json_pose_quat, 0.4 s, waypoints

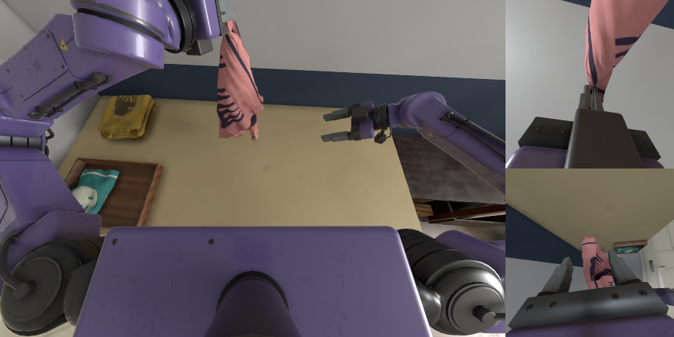R 452 -241 1043, 24 75 -61, -97 20 -13, 66. L 502 49 1323, 86 -44 -27, 39 89 -22, 2. Base. Head 0 66. Camera 110 0 1486, 41 0 -91, 0 -100 0
{"right": {"position": [0.452, -0.241, 1.043], "rotation": [0.375, -0.587, 0.679, 0.231], "gripper": 0.066}, "left": {"position": [0.502, 0.049, 1.323], "rotation": [0.566, 0.098, 0.792, -0.208], "gripper": 0.002}, "base": [0.000, 0.000, 0.000], "head": [-0.002, 1.149]}

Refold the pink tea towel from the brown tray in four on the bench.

{"right": {"position": [0.475, -0.193, 1.081], "rotation": [0.522, -0.473, 0.599, 0.380], "gripper": 0.069}, "left": {"position": [0.503, 0.049, 1.323], "rotation": [0.565, 0.102, 0.792, -0.210], "gripper": 0.000}}
